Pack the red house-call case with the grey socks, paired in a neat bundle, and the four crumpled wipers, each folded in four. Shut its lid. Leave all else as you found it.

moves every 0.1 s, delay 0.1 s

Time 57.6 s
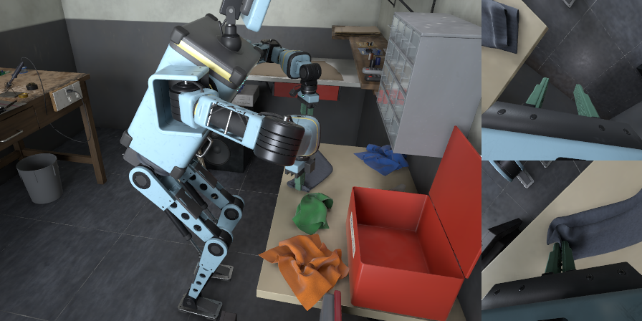C529 R551666500507599508563489577004e523586427 L573653616500600500470500596050e534591682

hold
hold
Re498512499
Re494521495
Re494524497
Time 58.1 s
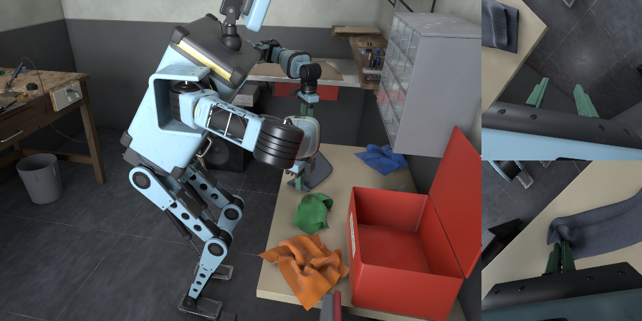C529 R551667500507599508564489576004e521590427 L573653616500600500470500596050e534591682

Re494524498
R501500501e496519500
R503490504499499501500
R506481507497498501500
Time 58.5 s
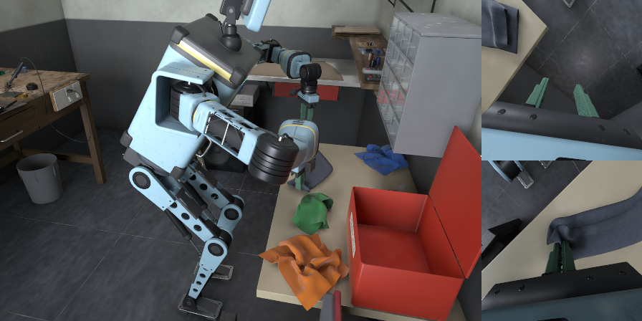C529 R552665500506600508563490577004e520596426 L573653616500600500470500596050e534591682

R509477511496497501500
R510480514496497502500
R512482516496496503500
R513484518495495503500
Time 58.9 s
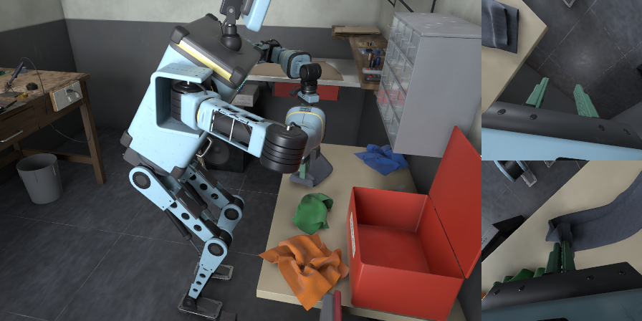C529 R556656506503600502560496580004e528591434 L573653616500600500470500596050e534591682

R513486521494495503500
R514488523493495503500
R515490524493494504500
R515493525493494504500
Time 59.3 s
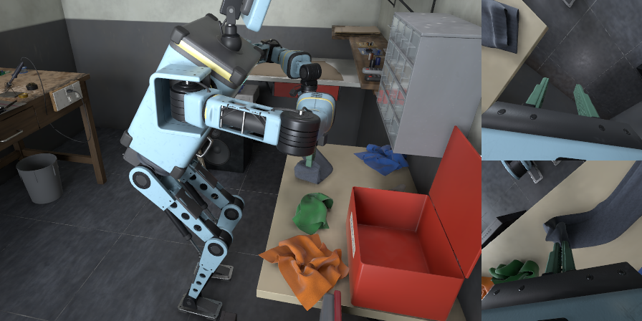C529 R562651516498600493553507584004e538588448 L573653616500600500470500596050e534591682

R516495526492494504500
R515498526492493504500
R515501526493493503500
R514503525493494503500
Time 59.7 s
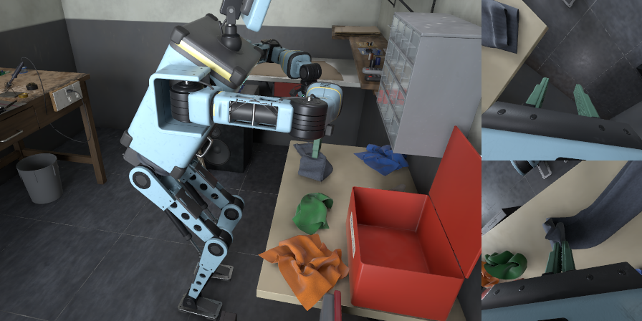C529 R569650527493598481544520588004e545586466 L573653616500600500470500596050e534591682

R513505524493494503500
R512508523494494503500
R511510521494495503500
R509512519495496502500
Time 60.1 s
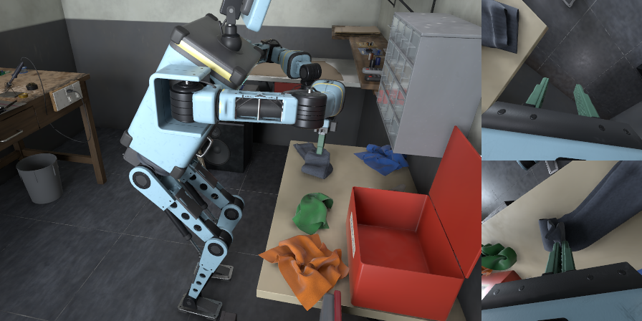C529 R575653537489595471536531588004e547588484 L573653616500600500470500596050e534591682

R508514516496496502500
R506517513496497502500
R504521511497497501500
R503519508498498500500
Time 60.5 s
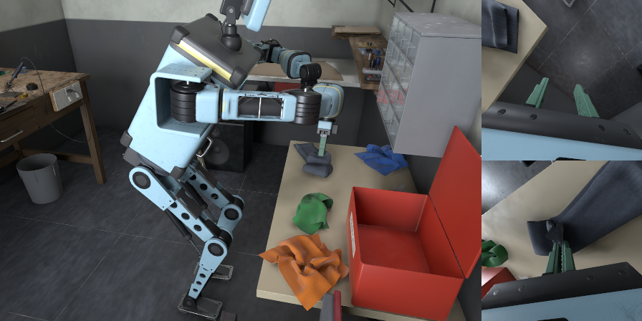C529 R577660543488593465531537588004e546593497 L573653616500600500470500596050e534591682

R501510504499499500500
hold
R500500499
hold
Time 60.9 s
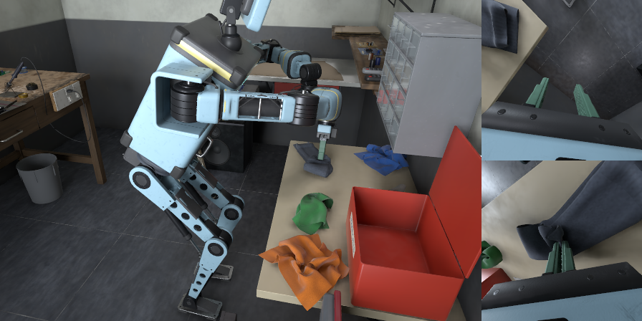C529 R578663544488593464530537588004e546594499 L573653616500600500470500596050e534591682

hold
R501499504503500499540 L500500500500500500506
R503498509507500498540
R504497510508500498536
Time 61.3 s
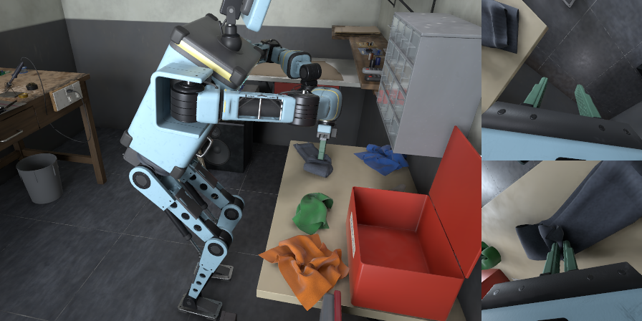C529 R578662545490595469530533590023e546594497 L573653616500600500470500596056e534591682

R503497510508500498500
R503496511508500497500
R504495511509500497500
R504489511510500497500
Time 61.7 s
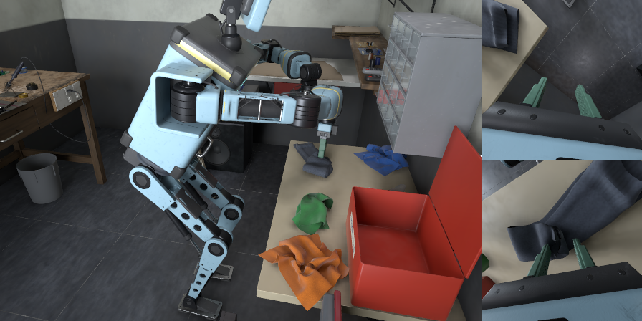C529 R580661550494598481531520593045e547594494 L573653616500600500470500596056e534591682

R503483510512500496500
R502472504511500496500
R499466495508500498500 L500500498
R495475480506500499500 L498500491499500500500
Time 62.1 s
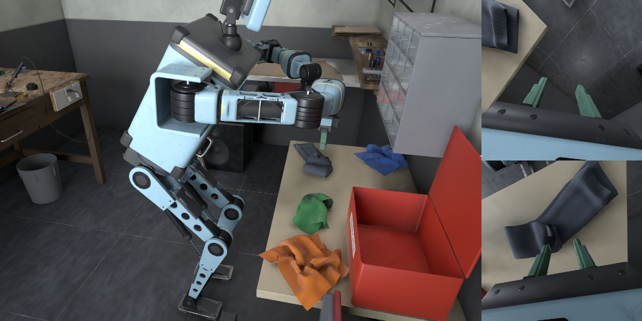C529 R580650551499600496532504595045e547589485 L573653615500600500470500596056e534591682

R491490466504499499500 L497499483
R489497459503499499500e493496451 L495499473498500499500
R489497458503499499500e490496452 L494499465497500499500
R489497459504499500500e487498453 L493499463496500499500
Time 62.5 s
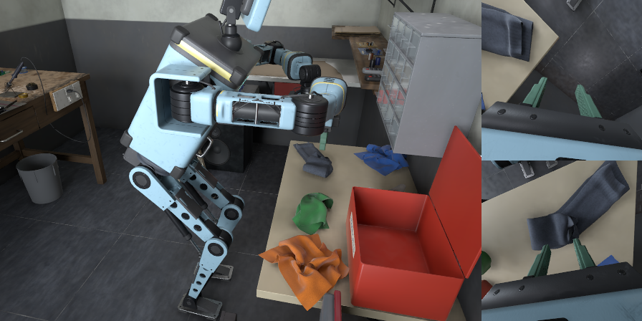C529 R576646535501600501531498595045e544587465 L571653605501600497470503595056e540593677

R489498459504499500500 L493498462496500499500
R489497459503499499500 L493498462496500499500
R489497461503499499500 L493498464497500499500
R491498469 L495499472498500499500
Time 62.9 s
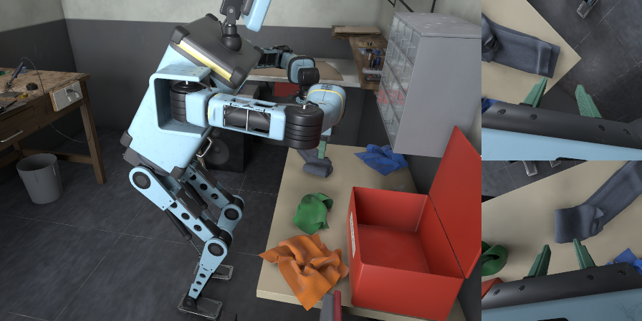C529 R571645518503600507529492595045e536587445 L568652589502600492470509595056e550596669

R494499478501500500500 L497499480498500499500
R497499489 L498500490
hold
hold
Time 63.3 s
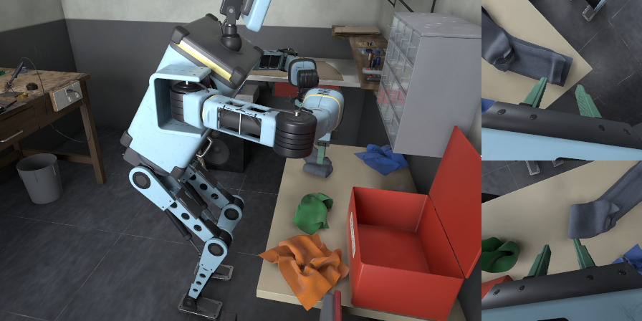C529 R569645512503600508529491595045e533587440 L567652583503599490470510595056e553597665

hold
R498499492 L500505498501501501500
R496498483 L501511496501502501500e505502493
R494498475 L501517493502502501500
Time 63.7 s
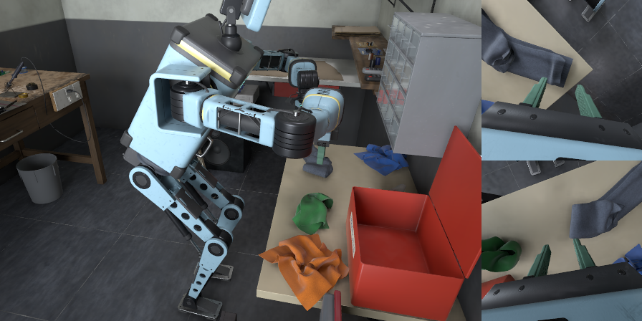C529 R568644509503600508529492595045e531587437 L567654583502600491472509595056e554598664

R492497470 L501521492503502500500
R491496467 L501524493503502500500
R491496467 L501523495502502500500
R493497474 L500518498
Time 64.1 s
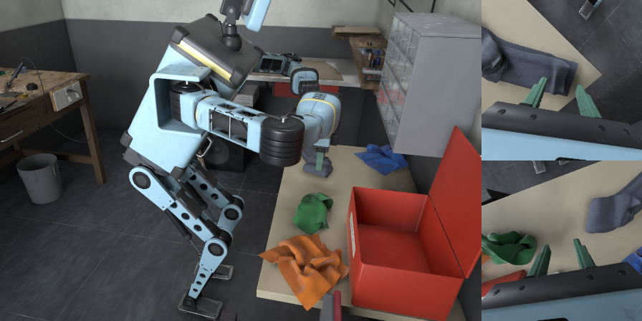C529 R565643495503600508529491595045e521586426 L567664580502600495475505597056e557603659

R495498482 L500513500
L500507500
R499500498
hold
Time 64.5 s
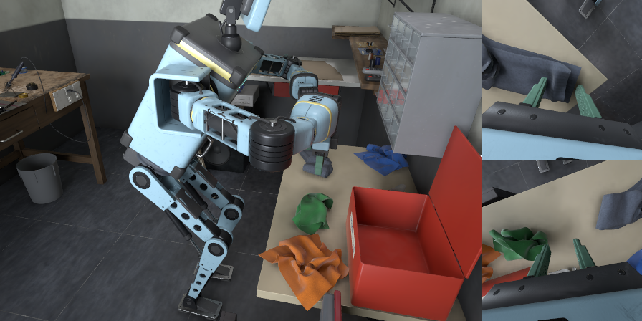C529 R563642491503600508529491595045e518586423 L567667579502600495475505597056e557604659

hold
L501501498500500501460
L501501496500500501460
L501501494500500500460
L501501495500500500460
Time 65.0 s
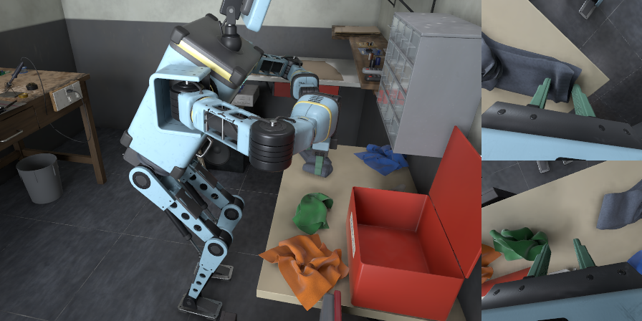C529 R563642491503600508529492595045e518586423 L567667578501600494475506597028e557605657

L501502496500500500472
L501502496
hold
hold
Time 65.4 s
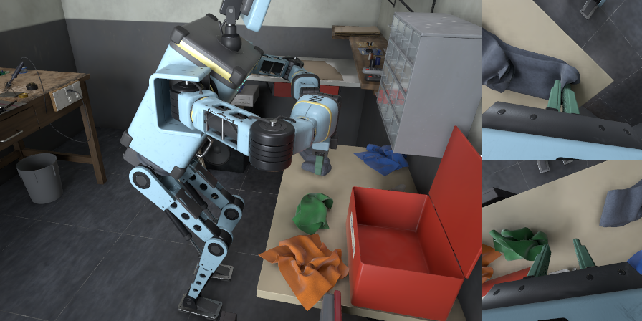C529 R563642491503600508529492595045e518586423 L568667576501600494475506597006e558605656

hold
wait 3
L501493496501501500500
L502484493502502500500e509491490
L503480490504503500500
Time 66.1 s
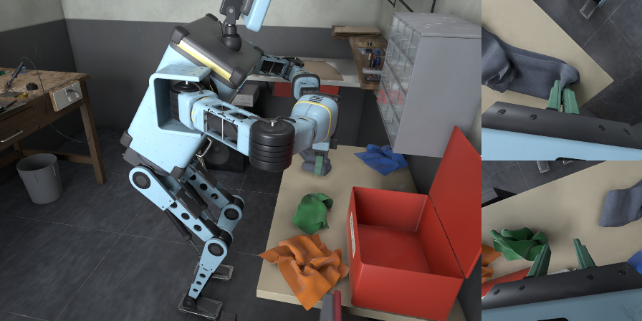C529 R563642491503600508529492595045e518586423 L568665575501600495476505597006e560604654

L503481488505504501500
L504482485505505501500
L504483483505506500500
L503485481506506500500
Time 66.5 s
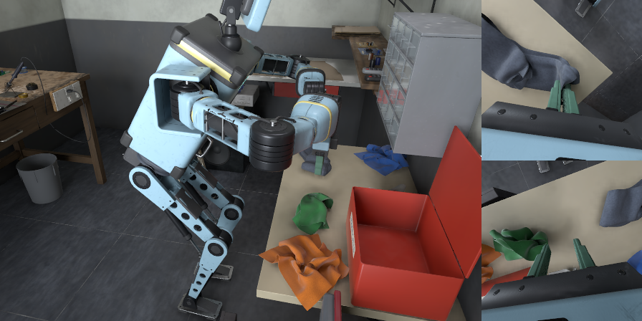C529 R563642491503600508529492595045e518586423 L570657570501600503482498598006e566600644

L503487479507507500500
L504489478508508500500
L504490478508508500500
L503492477509508500500e511489461
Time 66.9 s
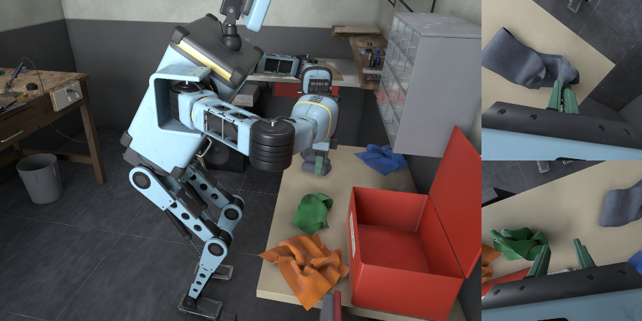C529 R563642491503600508529492595045e518586423 L571651561501599513492487599006e572597629

Re500497499 L502494476509508500500e509484460
L502496475508509500500e507480460
L502498477508508500500e504480460
L502501478508508500500e502482463
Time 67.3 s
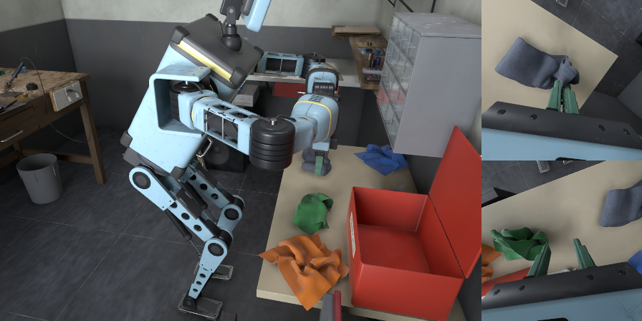C529 R563642491503600508529492595045e518585423 L572649550504597525504475597006e575590612

L502502479507507500500e500488466
L501505481507507500500e498490469
L501507483506506500500e496490468
L501509485505505500500e496495474
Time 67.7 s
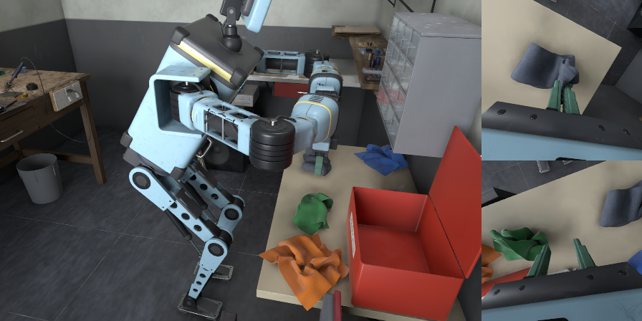C529 R563642491503600508529492595045e518585423 L573651542507593535514464592006e574585597

L500512488504505500500
L499516491504504500500
L499516493503503500500
L499511496
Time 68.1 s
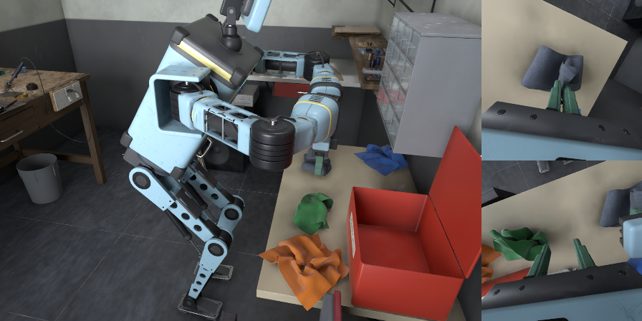C529 R563642491503600508529492595045e518586423 L573656537509591541519458589006e573588589

hold
hold
hold
hold
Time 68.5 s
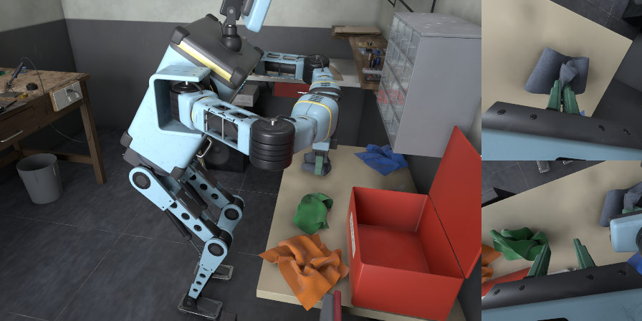C529 R563642491503600508529492595045e518586423 L573658536509591541520458589006e572588589

hold
R500500500501500500515 L500499495496500501529
L499499491492500502500
L498499489490500502500
L497499488490500502500
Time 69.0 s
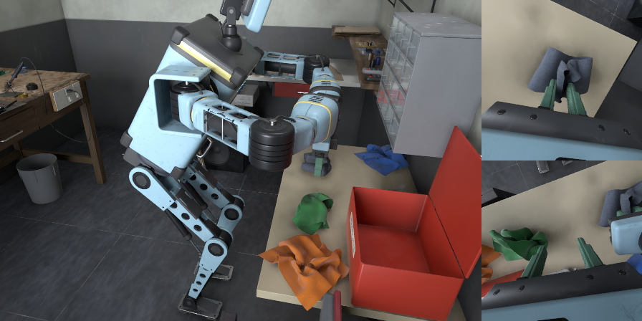C529 R563642491503600509529491595060e518586423 L572658534507594534521465592034e573589591

L497498488490500502500
L497498488490500502500
L497497486489500503500
L497493484487500503500e502499511
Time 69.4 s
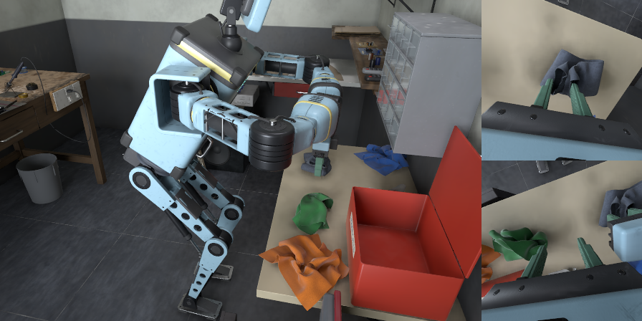C529 R563642491503600509529491595060e518586423 L571657529504598519521480596035e574590595

L498479490489500502500
L500467499492501501500
R500500500 L505469512495501500500
L510478523496500499500
